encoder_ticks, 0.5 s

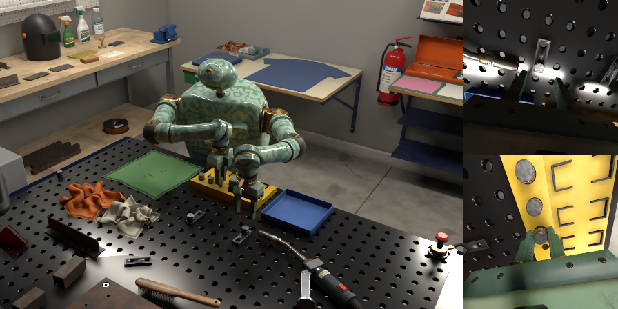R joints 110 -8 -78 84 -134 128 -29, 452 111 66, 0 0 -100, -97 26 0, 25. L joints 115 30 -81 55 136 -131 57, 673 280 96, 0 -1 -100, -27 -96 1, 50. Torso joints 168. Base. Camera 1964 664 1026, -84 -28 -47, -32 95 1
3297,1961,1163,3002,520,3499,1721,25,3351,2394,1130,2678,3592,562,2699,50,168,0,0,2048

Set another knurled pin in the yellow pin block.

3283,1961,1156,3007,514,3488,1731,12,3351,2394,1130,2678,3592,562,2699,50,168,0,0,2048
